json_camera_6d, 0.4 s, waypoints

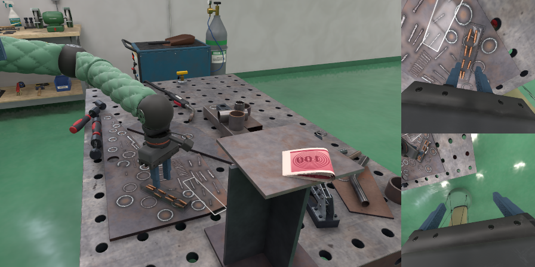R -226 -72 276, 0 88 48, 34 45 -83, 110. L -110 130 775, 0 88 48, -57 40 -72, 33. Camera 564, 0 -88 -48
{"right": {"position": [-0.226, -0.072, 0.276], "rotation": [0.942, -0.157, 0.296, 0.335, 0.451, -0.827], "gripper": 0.110}, "left": {"position": [-0.110, 0.130, 0.775], "rotation": [0.821, 0.272, -0.502, -0.571, 0.396, -0.719], "gripper": 0.033}}

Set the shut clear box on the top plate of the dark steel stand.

{"right": {"position": [-0.226, -0.072, 0.275], "rotation": [0.942, -0.159, 0.295, 0.335, 0.450, -0.828], "gripper": 0.110}, "left": {"position": [-0.094, 0.129, 0.777], "rotation": [0.795, 0.291, -0.532, -0.606, 0.383, -0.697], "gripper": 0.060}}
